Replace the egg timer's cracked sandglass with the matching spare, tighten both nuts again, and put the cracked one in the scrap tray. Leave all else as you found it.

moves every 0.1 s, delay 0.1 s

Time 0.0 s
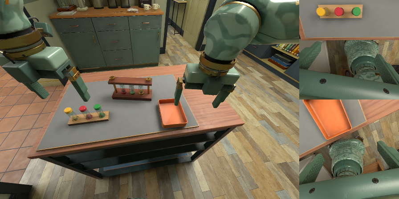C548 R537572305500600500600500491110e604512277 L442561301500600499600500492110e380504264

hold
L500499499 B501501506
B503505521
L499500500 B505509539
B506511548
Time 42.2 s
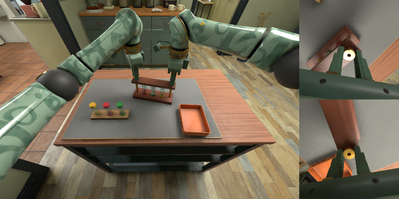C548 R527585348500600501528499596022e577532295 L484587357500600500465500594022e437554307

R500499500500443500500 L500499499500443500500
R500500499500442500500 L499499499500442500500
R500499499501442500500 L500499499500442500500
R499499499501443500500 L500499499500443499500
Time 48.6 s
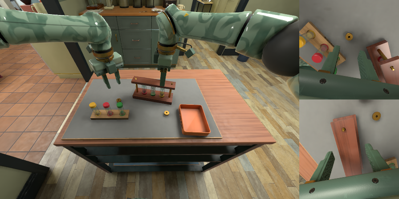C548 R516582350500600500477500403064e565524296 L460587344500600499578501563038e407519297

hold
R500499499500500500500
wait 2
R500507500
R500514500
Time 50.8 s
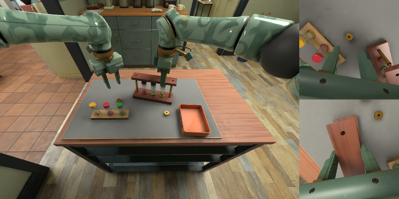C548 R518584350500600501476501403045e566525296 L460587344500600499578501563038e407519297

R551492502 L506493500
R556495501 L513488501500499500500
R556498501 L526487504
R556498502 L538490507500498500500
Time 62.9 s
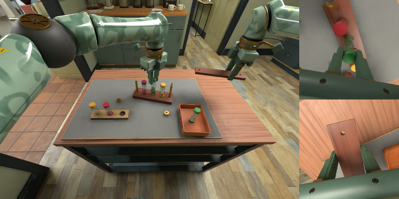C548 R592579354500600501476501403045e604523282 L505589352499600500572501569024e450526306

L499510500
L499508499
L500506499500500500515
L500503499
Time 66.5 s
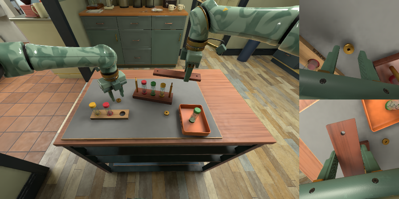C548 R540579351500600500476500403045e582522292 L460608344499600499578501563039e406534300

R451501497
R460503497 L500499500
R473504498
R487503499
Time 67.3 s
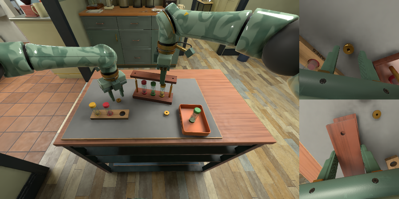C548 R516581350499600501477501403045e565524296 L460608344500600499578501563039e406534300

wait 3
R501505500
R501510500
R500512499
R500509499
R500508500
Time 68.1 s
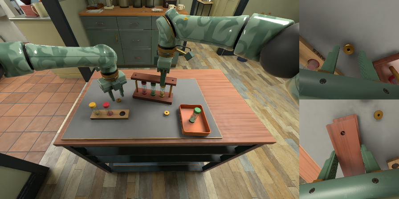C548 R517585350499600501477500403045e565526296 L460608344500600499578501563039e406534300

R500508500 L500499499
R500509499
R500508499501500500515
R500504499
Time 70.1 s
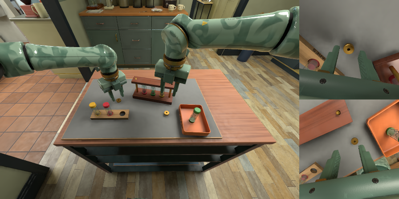C548 R520586330500600502595501468039e582520292 L460608344500600499578501563039e406534300

R502545489499478500500e504523504
R501538494500489500500
R500527497500496500500
R500513499
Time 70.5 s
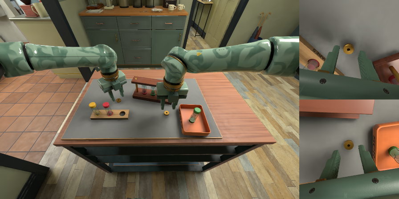C548 R521603325500600501600500504039e584529293 L460608344500600499578501563039e406534300

R500504499
hold
hold
R500505500 L500505499
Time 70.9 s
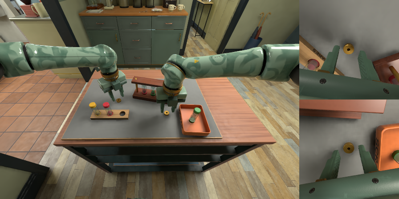C548 R521607325500600501600500504039e584531294 L460608344500600499578501563039e406534300

R499511500 L500511498
R499514499 L500515499
R500513499 L500514499
R500508499 L500508499
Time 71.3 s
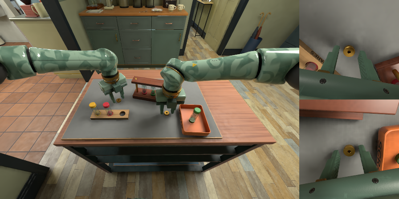C548 R521611325500600501600500504039e583534294 L460612344500600499578501563039e406537300

hold
hold
R500499500500500500477 L500499499500500500477
hold
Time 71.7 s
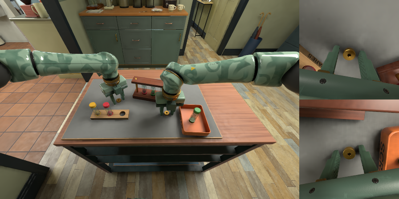C548 R521613325500600501600500504039e583535294 L460615344500600499578501563039e406538300

hold
hold
R500498499 L500498500
R501491499 L500490500500500500494
R501481500 L501479500
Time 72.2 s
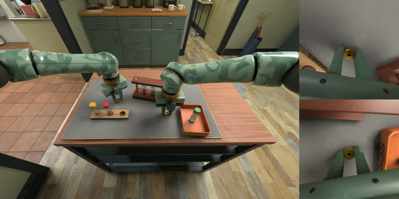C548 R521613325500600501600500504022e583535294 L460615344499600499578501563022e406538300

R501467501 L502465500
R501456503 L504454502
R502451508 L509449504
R503452513 L515450507
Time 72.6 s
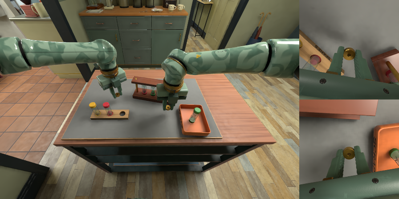C548 R522601326500600501600500504022e584528293 L460602344500600499578501563022e406531299

R505456520 L522455511
R506461526 L528461515
R508470534 L535472519
R509478538 L539482521
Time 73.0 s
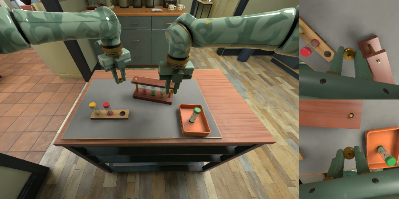C548 R523582333500600501600500504022e582518291 L469583349499600499578501563022e416522301

R508488534 L534491518
R506495524 L525496513
R503498512 L512499506
hold
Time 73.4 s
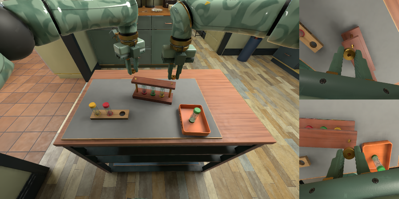C548 R527576347500600500600500504022e575517292 L482578356499600499578502563022e433521305

hold
hold
hold
R500508499 L500507500
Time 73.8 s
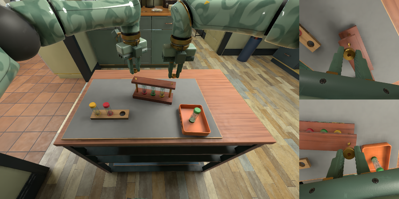C548 R527576348500600501600500504022e574517293 L484578357499600499578501563022e434521305

R500516499 L500515500
R500519500 L500518500
R500515500 L500515500
R500511499 L500511499
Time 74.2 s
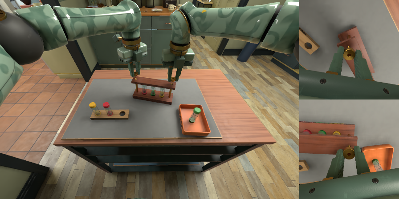C548 R527581348500600501600500504022e575520293 L484583357499600499578501563022e434524305

R500507499500503500500 L500508498501503500500
R500503499500517500500 L500503499501517500500
R500501499500534500500 L500500500500534500500e499505501
R500501500500547500500 L500500500500547500500
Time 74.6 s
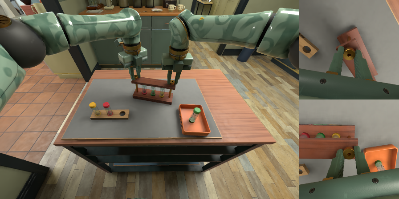C548 R527585348500600501600500495022e575522294 L484587357499600500583501555022e433527306

R500501500500554500500 L500500500500554500500
R500501500500558500500 L500500500500557500500
R500501500500558500500 L500500500500558500500
R500501500500558500500 L500500500500557500500
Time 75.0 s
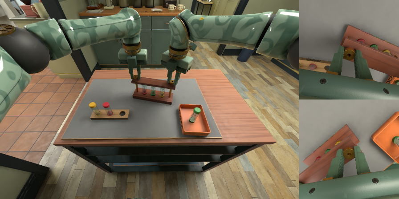C548 R527585348500600501570500429022e575523294 L484587357499600500599501484022e432531307

R500501500500559500500 L500500500500558500500
R500501499500558500500 L500500500500557500500
R500501499500557500500 L500500500500557500500
R500501500500558500500 L500500500500558500500
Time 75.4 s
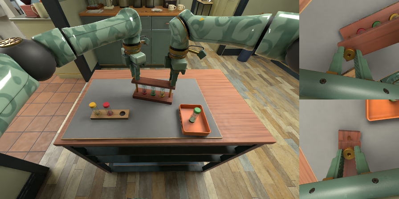C548 R527585348500600501495501400022e576524294 L484587357500600499555500417022e432537307

R500501500500558500500 L500500500500558500500
R500501500500558500500 L500500500500557500500
R500501500500558500500 L500500500500557500500
R500501500500558500500 L500500500500557500500
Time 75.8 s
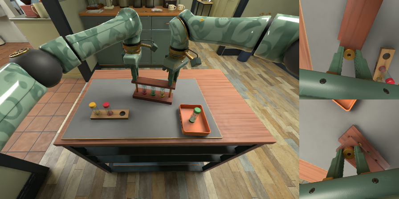C548 R527585348500600501430500429022e576525295 L484587357500600499485499401022e433542308

R500501499500558500500 L500500500500558500500
R500501499500558500500 L500500500500558500500
R500501500500558500500 L500500500500557500500
R500501500500558500500e502509501 L500500499500557500500
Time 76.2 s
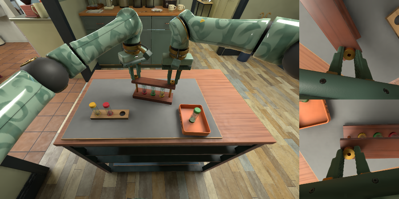C548 R527585348500600501400500504022e577527295 L484587357500600499417499444022e434547308

R500501500500558500500 L500500499500558500500
R500501500500558500500 L500500499500558500500
R500501500500558500500 L500500499500557500500e503506499
R500501500500558500500 L500500500500557500500
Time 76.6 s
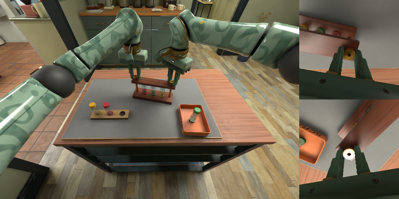C548 R527585348500600501444499583022e577529295 L484587357499600499406500534022e436552307

R500501500500557500500 L500500500500557500500e501501500
R500501500500552500500 L500500500500552500500
R500501500500544500512 L500500500500543500511
R500501500500527500500 L500500500500526500500
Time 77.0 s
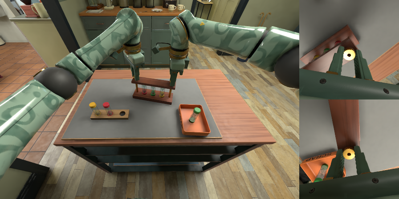C548 R527585348500600501520499598022e577532295 L484587357499600499459500591022e437553307

R500501500500511500500 L500500500500510500500
hold
R500499499
hold
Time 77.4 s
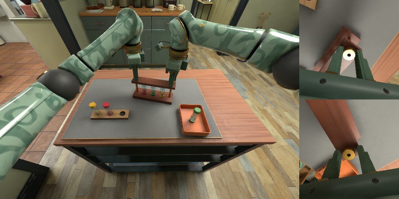C548 R527585348500600501543499590034e577533295 L484587357499600499481500598033e438555307

R500499499500497500500 L500499499500497500500
R500499499500483500500 L500499499500483500500
R500499499500466500500 L500499499500466500500
R500499499500452500500 L500499499501452500500
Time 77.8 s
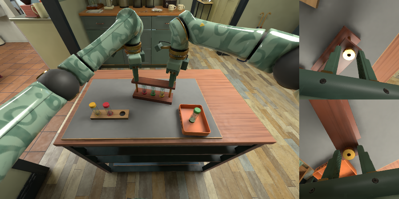C548 R527585348500600501540500592034e577532295 L484587357499600499477501597033e438554307

R499499499500446500500 L500499499501446500500
R500499500501444500500 L500499499500444500500
R500499500500443500500 L500499499500443499500
R500499499500443500500 L500498500500443500500
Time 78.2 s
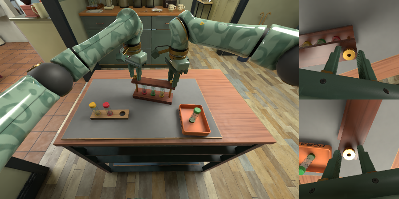C548 R527585348500600501462499592034e577530295 L484587357499600499414499552033e435549307

R500499499500442500500 L500499500500442500500
R500499499500442500500 L500499499500442500500
R500499499500442500500 L500499499500442500500
R500499499501442500500 L500499499500442500500
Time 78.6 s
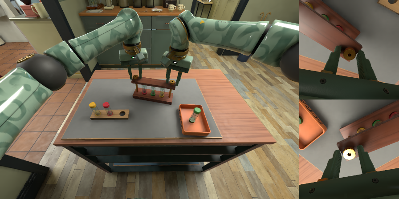C548 R527585348500600500410500544034e577528295 L484587357499600499402499482033e433544308

R500499499500442500500 L500499499500442500500
R500499500500442500500 L500499499501443500500
R499499500500442500500 L499499499500442500500
R500499499500443500500 L499498500500442500500
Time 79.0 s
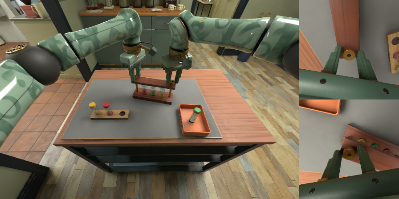C548 R527585348500600501412500453034e576526294 L484587357499600500457499410033e432539307

R500499499500442500500 L500498500500443500500
R500499499500442500500 L500499499500443500500
R500500499500443500500 L500499499500443500500
R500499500500443500500 L500499499500443500500
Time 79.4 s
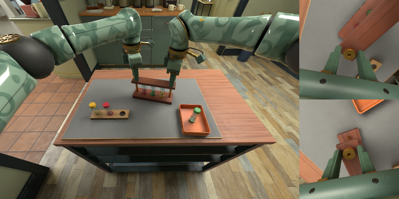C548 R527585348500600501475501403034e576524294 L484587357499600499538500407033e432534307

R500499500500442500500 L500499499500442500500
R500499499500443500500 L500499499500443500500e502484497
R500499499500442500500 L500499499500442500500
R500499499500442500500 L500499499501442500500
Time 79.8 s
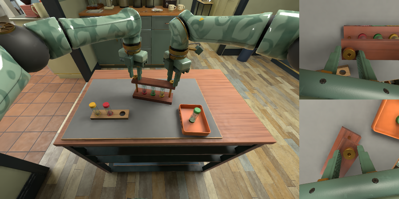C548 R527585348500600501554501416034e575523294 L484587357499600499594501465033e433528306

R500499499500444500500 L500499499501444500500
R500499499500449500500 L500499500500449499500
R500499499500456500500 L500499500500456499500
R500499500500474500500 L500499499500474500500
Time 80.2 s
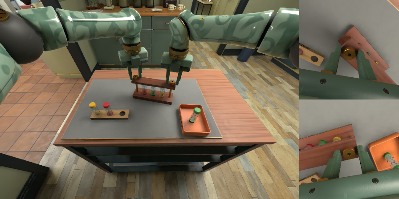C548 R527585348500600501598500481034e575522294 L484587357499600499590501543033e434523305

R500499500500490500500 L500499499
L500499499500499500500
R500500499500500500500
R500499499500500500482 L500499499500500500483
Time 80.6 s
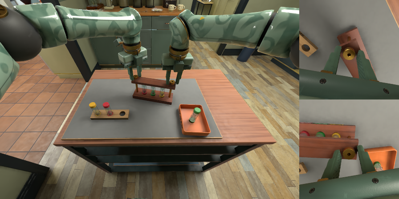C548 R527585348500600501600500504034e575522294 L483587357499600499578501563033e435522305

R500499499
hold
hold
R500499499500503500500 L500499499500503500500
R500499499500518500500 L500499499500518500500
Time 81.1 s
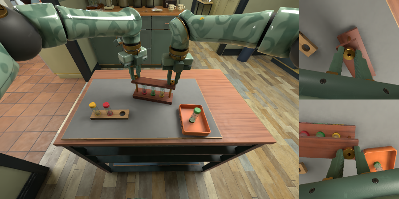C548 R527585348500600501600500504023e575522294 L483587357499600499578501563022e435522305

R500499499500534500500 L500499499500534500500e497506501
R500499499500547500500 L500499499500547500500
R500499499500554500500 L500500499500554500500
R500499499500557500500 L500500499500557500500
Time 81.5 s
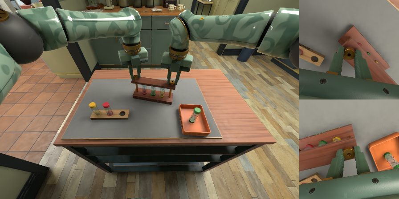C548 R527585348500600501593501463023e575522294 L483587357499600499597501525022e434524305

R500499499500558500500 L500500499500558500500
R500499499500557500500 L500500499500557500500e498511502
R500499499500557500500 L500500499500557500500
R500499499500558500500 L500500499500558500500
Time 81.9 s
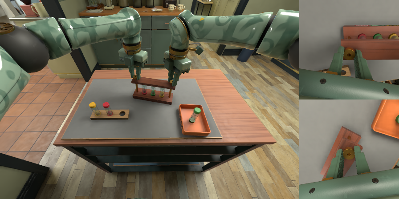C548 R527585348500600501536501407023e576523294 L484587357499600499584500446022e432530306

R500499499500557500500e502506501 L500500500500557500500
R500499499500558500500 L500500500500558500500
R500499499500558500500 L500500500500558500500
R500499499500558500500 L500500499500557500500
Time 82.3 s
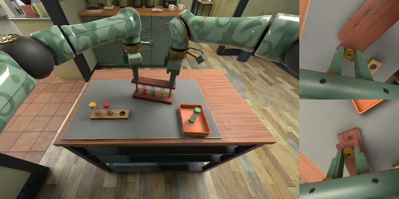C548 R527585348500600501455501411023e576525294 L484586357499600499516500401022e432535307

R500499499500558500500 L500500499500557500500
R500499499500558500500 L500500499500558500500
R500499499500557500500 L500500500500557500500
R500499499500558500500 L500500500500558500500
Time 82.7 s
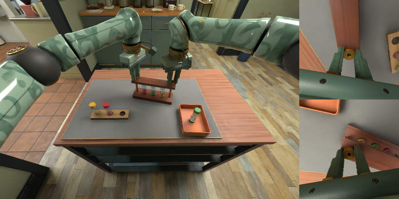C548 R527585348500600501404500473023e576526294 L484586357499600499439499421022e432541307

R500499499500558500500 L500500500500558500500
R500499499500558500500 L500500499500558500500
R500499499500558500500 L500500499500558500500
R500499499500557500500 L500500499500557500500
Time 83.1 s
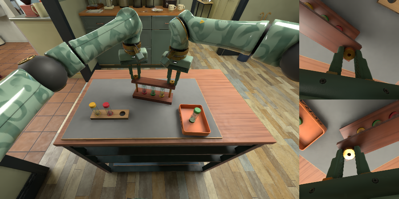C548 R527585348500600501416500554023e577528295 L484587357500600499400499493022e434546308

R500499499500557500500 L500500499500557500500
R500499499500558500500 L500500499500558500500
R500499499500557500500 L501500499500557500500
R500499499500552500500 L501500499500552500500
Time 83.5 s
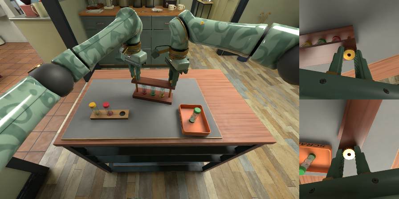C548 R527585348500600500482500598023e577530295 L484587357499600499427500569022e436551307

R500499500500543500511 L501500499500543500512
R500499500500527500500 L501500499500527500500
R500499499
hold
